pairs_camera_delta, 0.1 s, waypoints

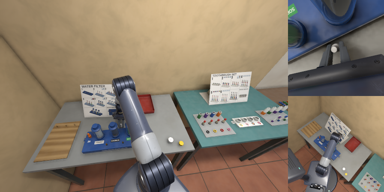R -187 249 873, -2 95 30, -100 -3 4, 19. Base. Camera 790, 0 -74 -67

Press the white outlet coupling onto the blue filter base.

position x=+0 y=-9 z=-9 rotation rx=+0.1 ry=+0.1 rz=+0.1 grip=-19 | base forward=+0 left=-1 turn_left=+0.0
